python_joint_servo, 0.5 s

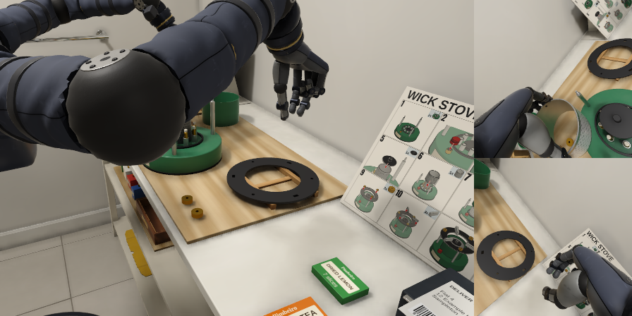R joints 111 71 -94 106 89 -69 20, 540 -329 261, 0 0 -100, 96 28 0, 22, tips 15 28 125, 23 66 126, 6 66 126, -10 40 66, -22 39 60. L joints 104 50 -92 107 80 -64 36, 564 156 228, 0 0 -100, -90 43 0, 96, tips 14 12 123, 21 -104 125, 3 -102 126, -13 -98 122, -28 -96 106. Torso joints 634. Base. Camera 103 -832 479, 49 76 -43, 85 -53 2
right.servo_j([1.935, 1.243, -1.632, 1.842, 1.547, -1.201, 0.354])
right.gripper.move(0.022)
right.move_thumb(0.015, 0.028, 0.125)
right.move_index(0.023, 0.066, 0.126)
right.move_middle(0.006, 0.066, 0.126)
right.move_ring(-0.010, 0.040, 0.066)
right.move_little(-0.022, 0.039, 0.060)
left.servo_j([1.808, 0.865, -1.602, 1.859, 1.402, -1.124, 0.620])
left.gripper.move(0.096)
left.move_thumb(0.014, 0.012, 0.123)
left.move_index(0.021, -0.104, 0.125)
left.move_middle(0.003, -0.102, 0.126)
left.move_ring(-0.013, -0.098, 0.122)
left.move_little(-0.028, -0.096, 0.106)
torso.move(0.634)
base.move(0.000, 0.000, 0.000)

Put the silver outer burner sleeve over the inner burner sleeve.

right.servo_j([1.934, 1.243, -1.633, 1.844, 1.544, -1.200, 0.356])
right.gripper.move(0.023)
right.move_little(-0.021, 0.039, 0.060)
left.servo_j([1.893, 0.750, -1.581, 2.035, 1.390, -1.229, 0.911])
left.gripper.move(0.085)
left.move_thumb(0.015, -0.022, 0.127)
left.move_index(0.019, -0.087, 0.129)
left.move_middle(0.004, -0.090, 0.125)
left.move_ring(-0.012, -0.095, 0.122)
torso.move(0.635)
